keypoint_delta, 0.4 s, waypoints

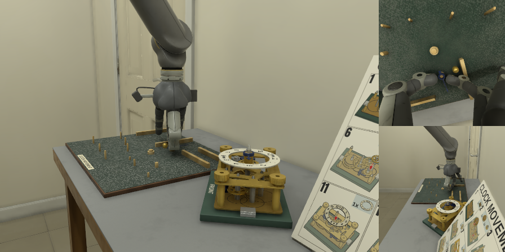R -44 244 820, 0 100 0, -14 0 99, 17, tips 0 -21 158, 30 124 157, 0 19 160, -30 125 157. Base. Camera 267, 0 22 97, 100 -1 0

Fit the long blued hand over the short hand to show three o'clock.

R500500500498500515502500486t500507500i500500501m500491500r500499500 B500500500
